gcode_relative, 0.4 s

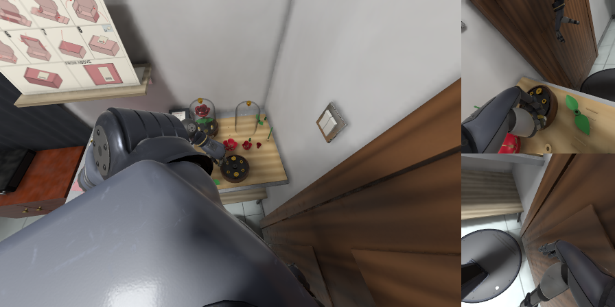R 153 -164 808, -43 0 -90, 89 15 -43, 96, tips 15 -12 123, 21 106 124, 4 106 125, -13 107 122, -28 104 102. L 251 340 881, 4 -7 -100, -48 88 -8, 2, tips 15 -37 125, 23 -55 125, 6 -54 125, -10 -42 57, -22 -42 52. Base. Head 51 60. Camera 92 52 1537, 31 38 -87, 77 -63 0

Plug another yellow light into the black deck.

T2 G91 G1 X14.3 Y-47.1 Z-1.0 A0.0 B0.1 C12.7 S0.0
T2 M100 (thumb) 0.8 -1.3 -0.9
T2 M100 (ring) 0.2 -1.0 -0.8
T2 M100 (little) -0.5 -0.2 -1.4
